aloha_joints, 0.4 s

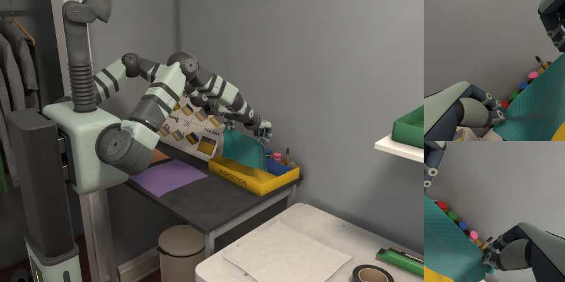R joints 138 -10 -10 93 -15 7 13, 654 -158 195, 23 13 -96, 97 0 23, 0, tips 12 33 106, 17 43 106, 3 41 105, -11 38 103. L joints 120 6 56 80 46 13 -10, 648 2 197, 23 -13 -96, -97 -1 -23, 0, tips 13 -34 106, 18 -44 106, 4 -42 105, -10 -38 102. Torso joints 735. Base. Camera -388 -1096 757, 60 70 -38, 76 -65 0
[2.101, 0.097, 0.975, 1.402, 0.796, 0.226, -0.183, 0.00, 0.013, -0.034, 0.106, 0.018, -0.044, 0.106, 0.004, -0.042, 0.105, -0.010, -0.038, 0.102, 2.406, -0.176, -0.171, 1.620, -0.269, 0.115, 0.234, 0.00, 0.012, 0.033, 0.106, 0.017, 0.043, 0.106, 0.003, 0.041, 0.105, -0.011, 0.038, 0.103, 0.735, 0.000, 0.000, 0.000]

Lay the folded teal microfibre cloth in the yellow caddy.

[2.033, 0.041, 0.924, 1.184, 0.704, 0.167, -0.287, 0.00, 0.014, -0.050, 0.100, 0.017, -0.035, 0.102, 0.003, -0.040, 0.103, -0.010, -0.039, 0.102, 2.288, -0.159, -0.169, 1.412, -0.232, 0.064, 0.259, 0.00, 0.014, 0.049, 0.100, 0.017, 0.033, 0.101, 0.003, 0.038, 0.103, -0.011, 0.038, 0.103, 0.735, 0.000, 0.000, 0.000]
